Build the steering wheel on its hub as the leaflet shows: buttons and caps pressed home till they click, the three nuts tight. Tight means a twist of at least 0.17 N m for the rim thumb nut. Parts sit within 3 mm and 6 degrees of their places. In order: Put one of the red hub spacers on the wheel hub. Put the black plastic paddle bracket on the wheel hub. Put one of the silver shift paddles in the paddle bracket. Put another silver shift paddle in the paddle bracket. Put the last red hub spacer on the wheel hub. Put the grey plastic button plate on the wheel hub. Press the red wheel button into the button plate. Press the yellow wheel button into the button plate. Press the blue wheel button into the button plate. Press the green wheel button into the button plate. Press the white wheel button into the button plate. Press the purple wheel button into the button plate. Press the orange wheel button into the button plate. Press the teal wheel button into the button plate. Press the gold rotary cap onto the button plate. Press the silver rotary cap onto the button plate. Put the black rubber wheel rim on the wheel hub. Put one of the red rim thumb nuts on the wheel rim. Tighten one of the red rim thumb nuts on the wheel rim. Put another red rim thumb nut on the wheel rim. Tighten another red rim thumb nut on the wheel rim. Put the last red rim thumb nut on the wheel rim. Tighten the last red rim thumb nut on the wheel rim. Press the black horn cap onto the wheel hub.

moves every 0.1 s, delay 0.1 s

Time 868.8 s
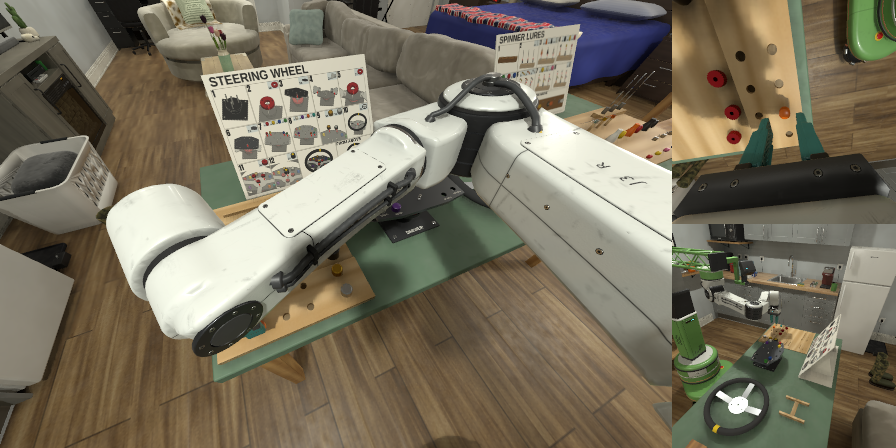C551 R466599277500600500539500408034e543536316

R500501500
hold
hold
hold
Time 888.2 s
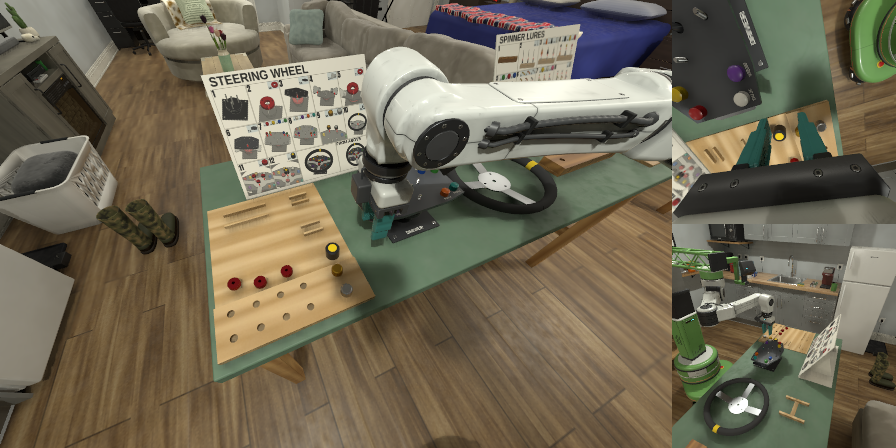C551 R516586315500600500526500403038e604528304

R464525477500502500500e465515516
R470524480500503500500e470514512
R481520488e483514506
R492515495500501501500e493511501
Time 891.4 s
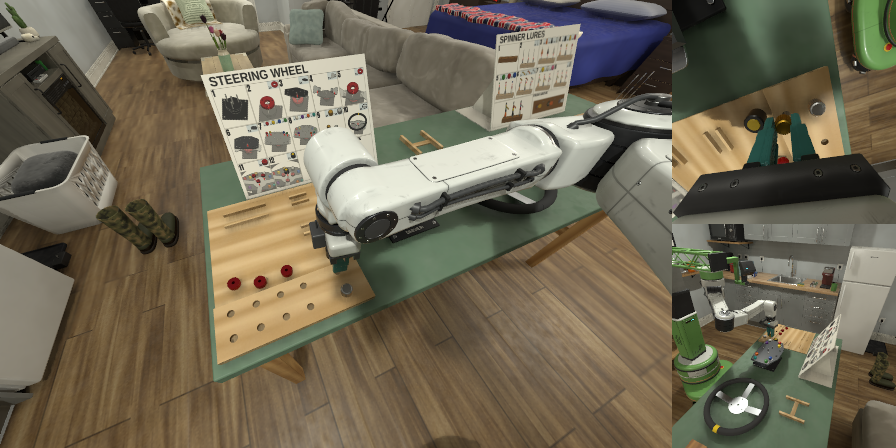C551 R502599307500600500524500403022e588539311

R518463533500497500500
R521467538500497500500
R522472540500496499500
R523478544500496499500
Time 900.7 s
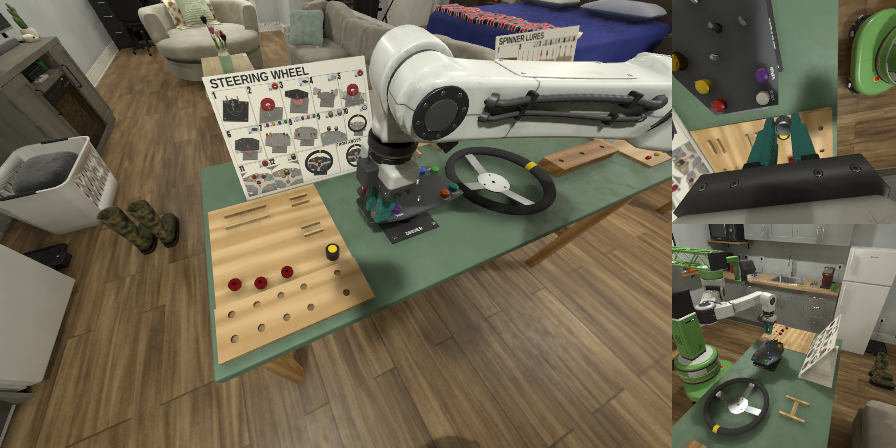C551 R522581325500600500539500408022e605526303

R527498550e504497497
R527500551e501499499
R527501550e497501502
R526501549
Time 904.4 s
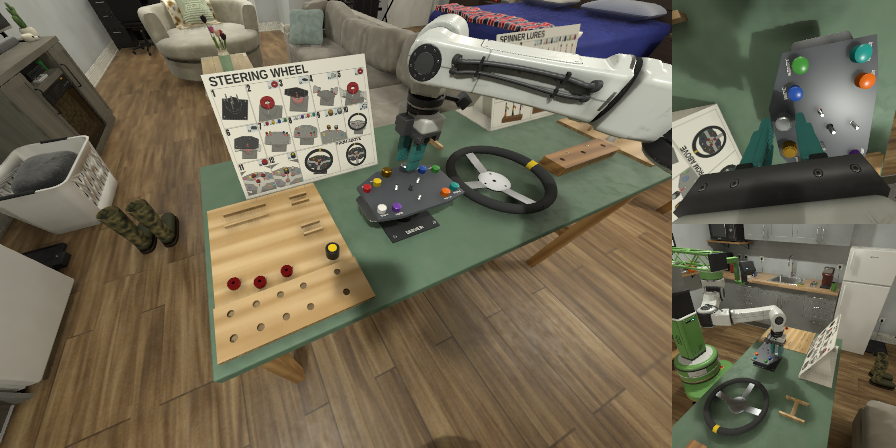C551 R545584366500600500537500407033e604529304

R541491508500513500540e518492488
R549499510500514500540e520495486
R553503510500514500540e520499485
R553504510500514500540e517501487
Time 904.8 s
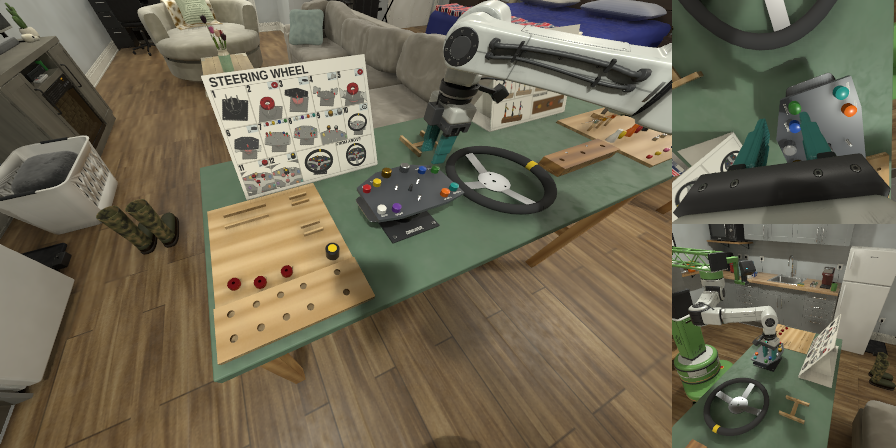C551 R562582370500600500519500402048e610527300

R553504510500514500540
R554504511500514500532
R553507511500513500500
R553507510500513499500e507502494
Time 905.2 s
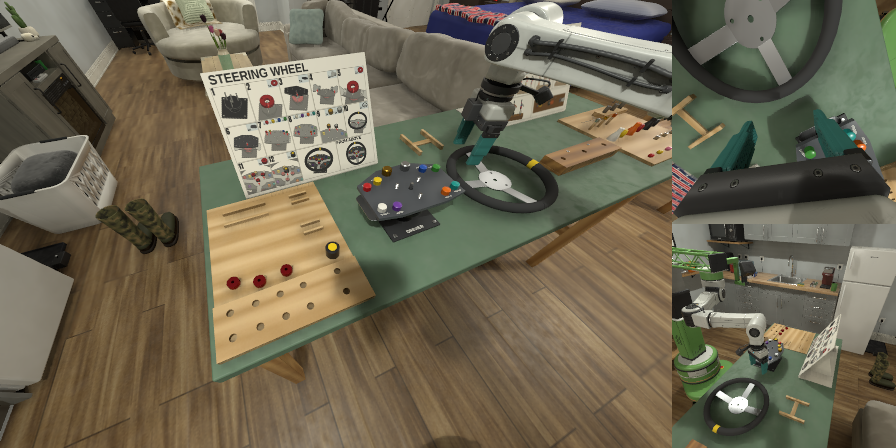C551 R582583374499600500501500400080e617527295

R553507510500514499500e505500496
R553508510500514500500e502501497
R552511510500514500500
R548512509500514499500
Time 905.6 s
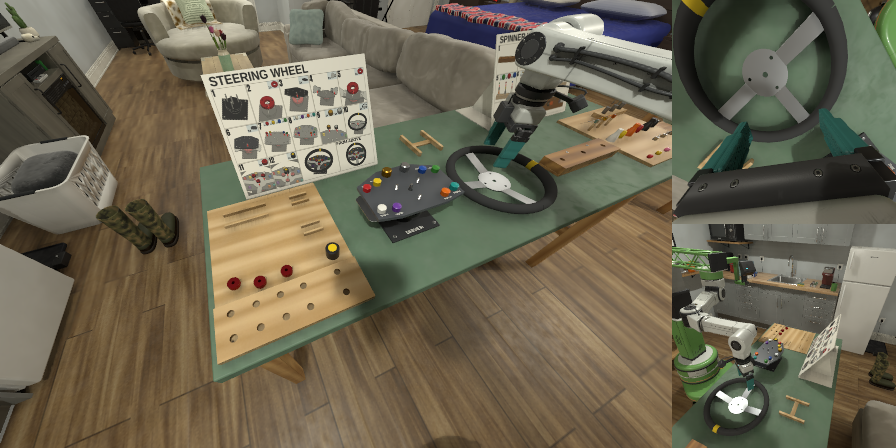C551 R607587379499600499479499402094e619529293

R535521507501513499500
R521530504501512499500
R508528502500509500500
R501518501500505500500
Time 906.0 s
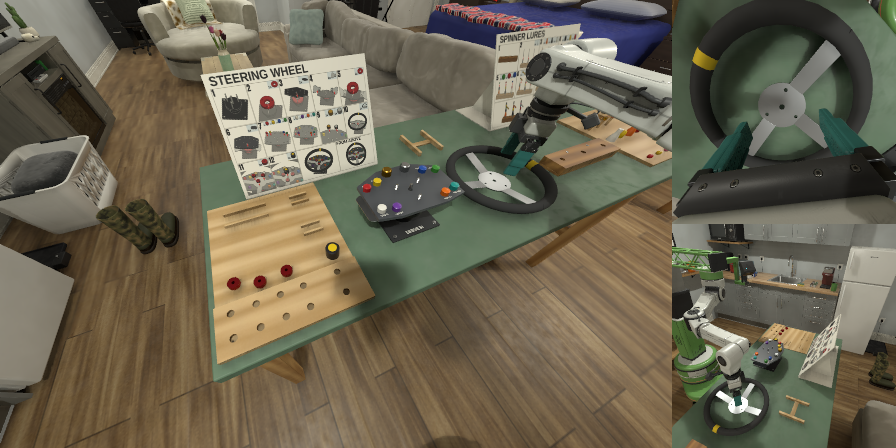C551 R621597381499600500461499408094e616534295

R499509500501503499500
R500504500
hold
R500501500
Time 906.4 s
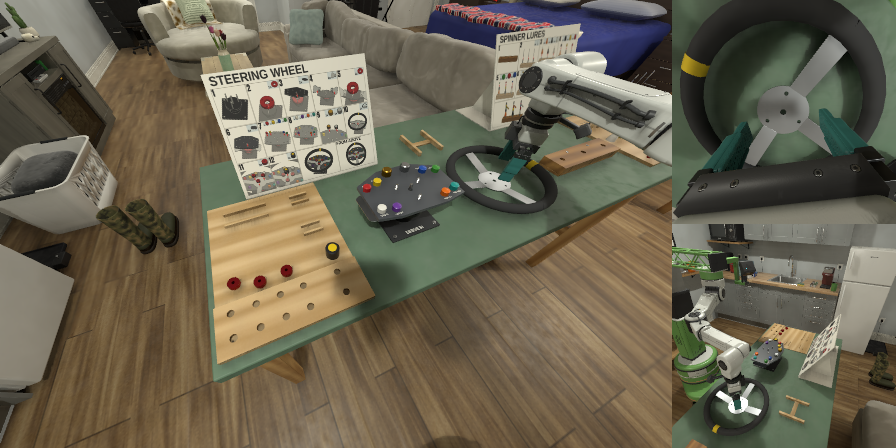C551 R621601381500600500458500409094e616537295

hold
hold
hold
R500506501
R499514501
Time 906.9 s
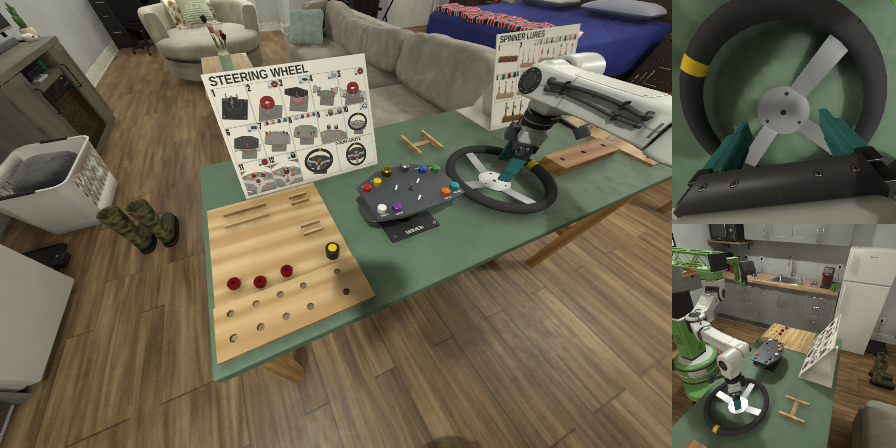C551 R621601381500600500458500409094e616537295

R499520501e495507505
R500521500
R500519500
R500516500500500500485
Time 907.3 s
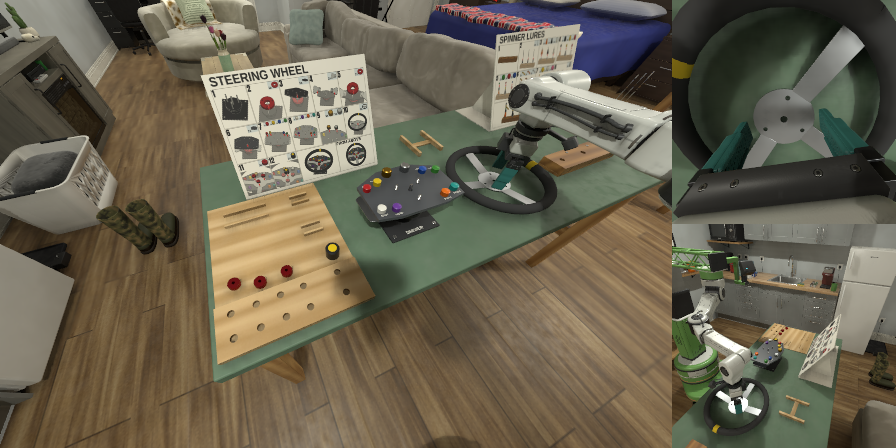C551 R620610382500600500458500409094e614541296

R500509500
hold
hold
hold
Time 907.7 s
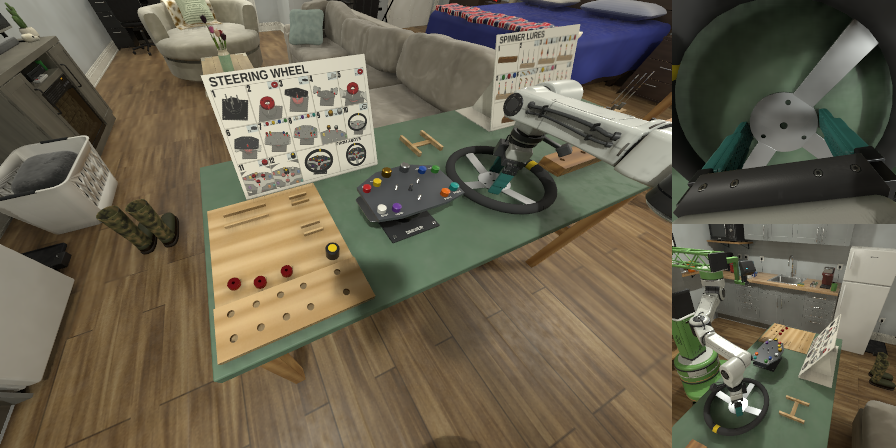C551 R620613382500600500458500409094e613543296

hold
R500499500
R500492500
R500482500499498500500
R500465500500492500500
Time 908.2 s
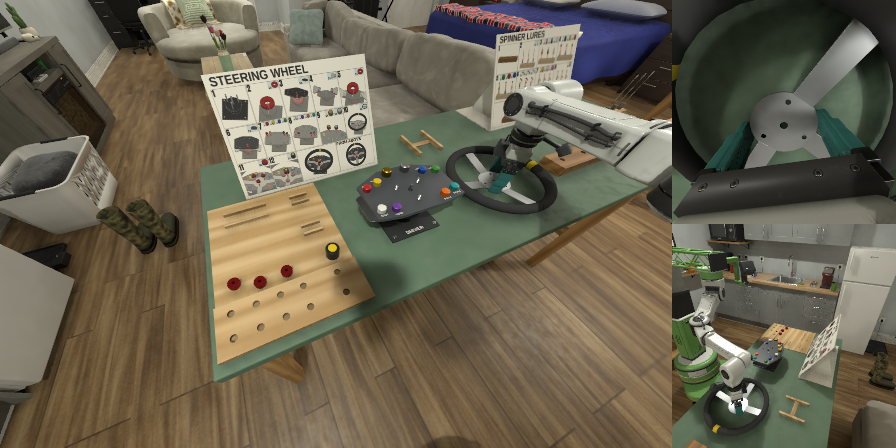C551 R620612381500600500458500409089e613543296

R497453499500485500500e508474498
R489449495500479500500e512472492
R478451490500476500500e514475490
R469457486500475501500e515478488
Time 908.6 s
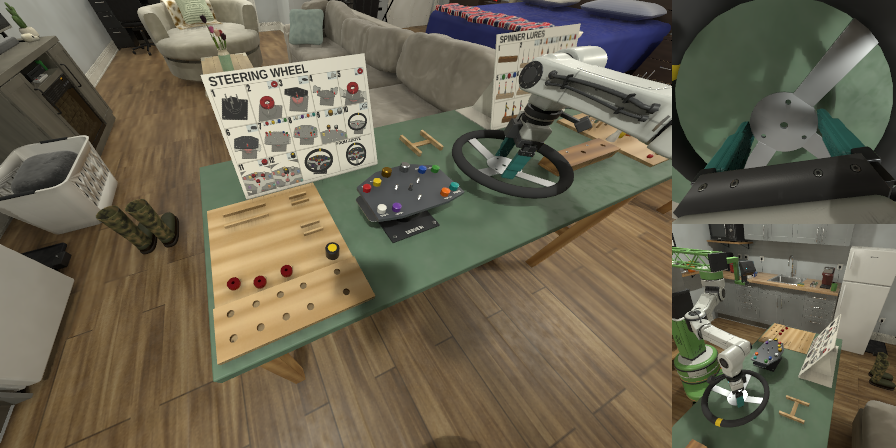C551 R618596381500600500477500403090e616534295

R463463483500475501500e512482490
R457475481500474500500e509486492
R452484479500474500500e507492493
R450493478499475500500e504497495
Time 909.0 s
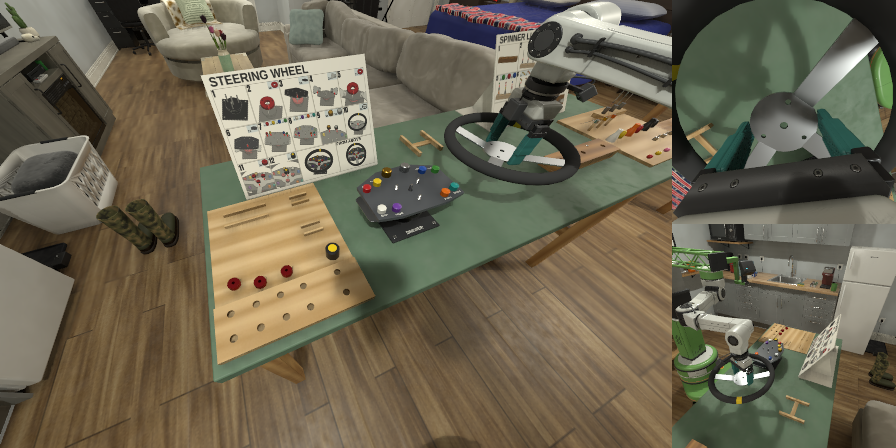C551 R603582374500600500515500401089e622527290

R449496478499476501500e500499500
R449499478499475501500e498500502
R449499477500475501500e496501505
R448498478500476500500e493499507
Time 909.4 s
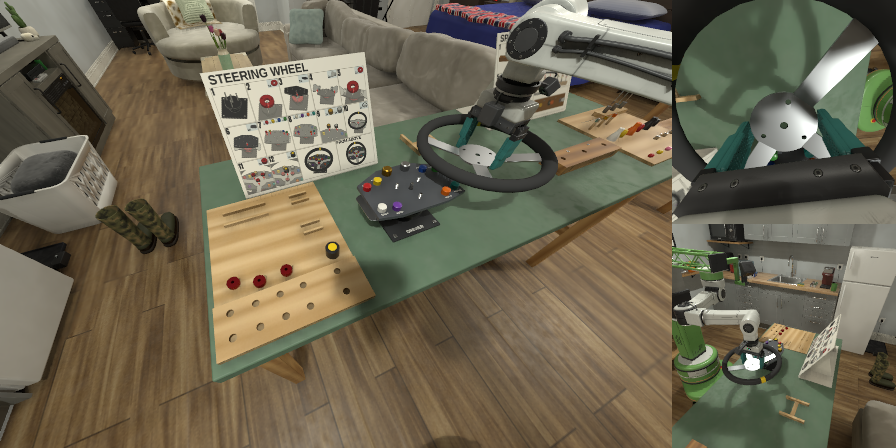C551 R585580366500600500545500411089e623525289

R448499478500476500500e490500510
R450499478500475500500e489500510
R451498478500476501500e487501512
R454500479499478501500e485502513
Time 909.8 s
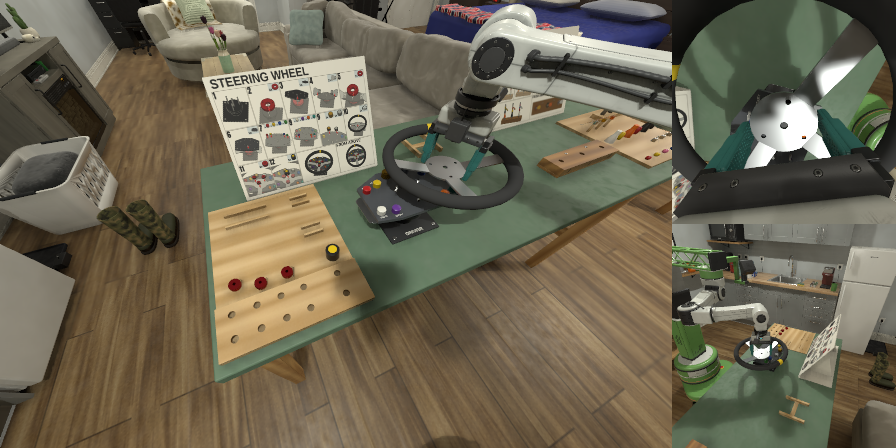C551 R561581356501600500578500437089e619527293

R459498482500480501500e486500512
R474506488499487500500e490503508
R488507495500495500500e495503504
R497507498e500504500
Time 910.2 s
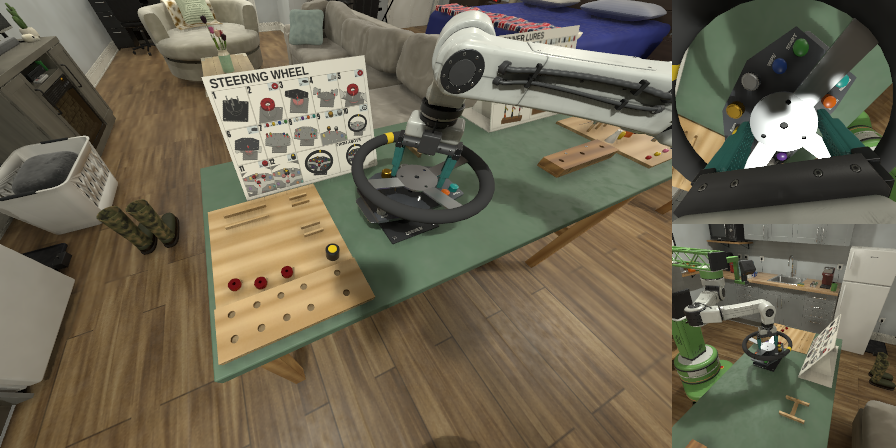C551 R545583349500600500592500461089e614528297

R499501499500500500500
hold
hold
R500498500
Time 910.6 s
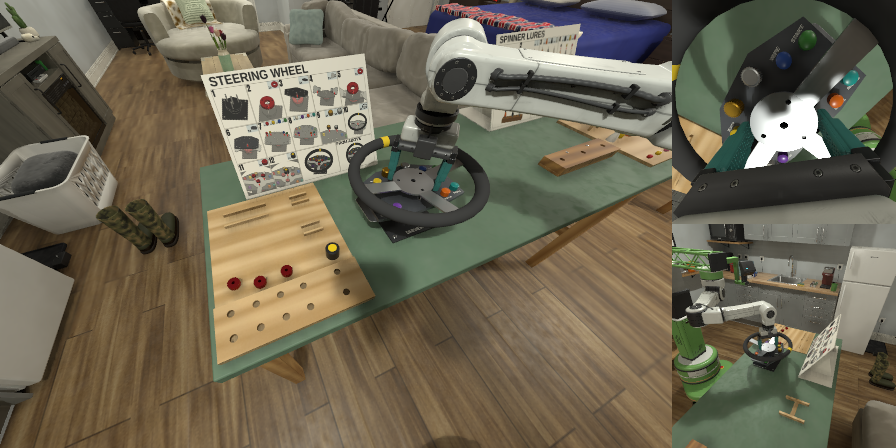C551 R544584348500600500592499462089e613528298

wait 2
R500499500
R500501500
R500503499
R500504499
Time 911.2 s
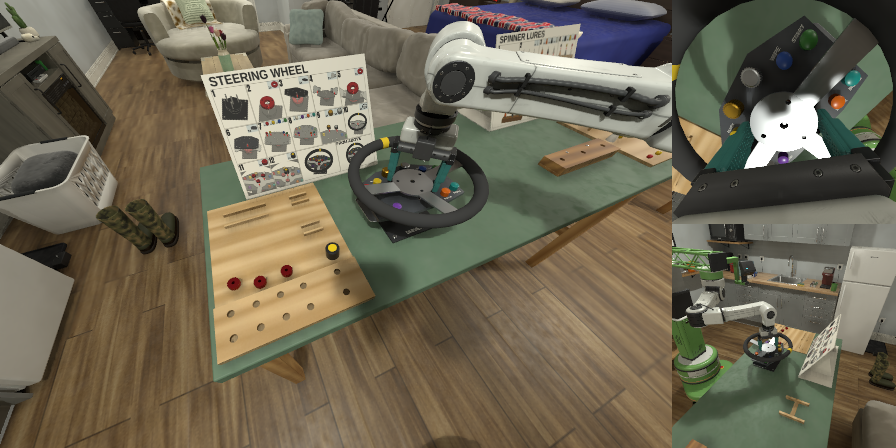C551 R544585348500600500592499462089e613529298

R500504499
R500503500
R500503500
R500503500
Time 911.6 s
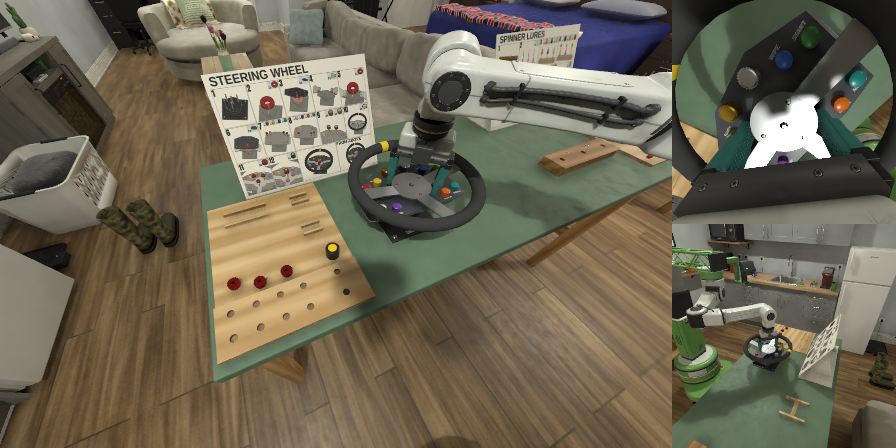C551 R544587348500600500592499462089e613530298

R500503500
R500503500
R500503500
hold
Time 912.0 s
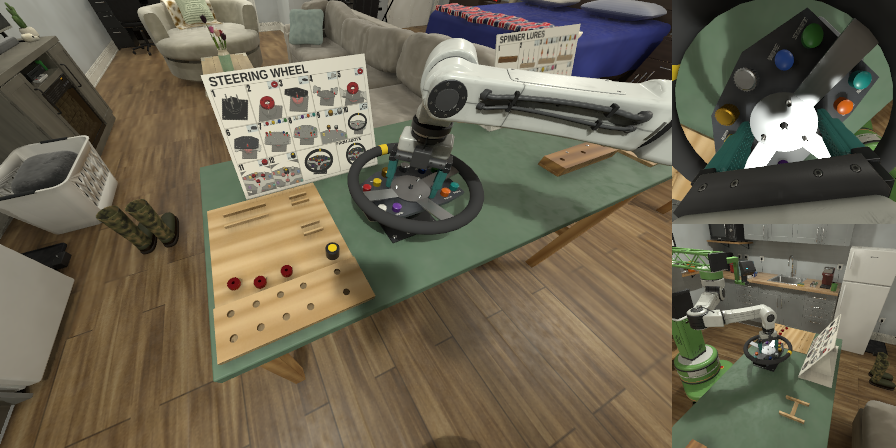C551 R544590348501600500592499462089e613532298

R500498500
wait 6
R500499499500500500514
hold
hold
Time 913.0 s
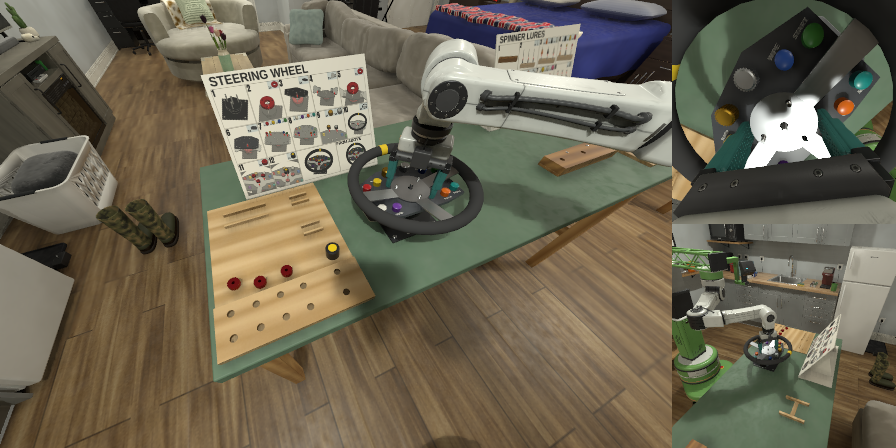C551 R544590348500600500592500462089e613532298

R500499500500500500500
R500498500
R500491500
R500480499
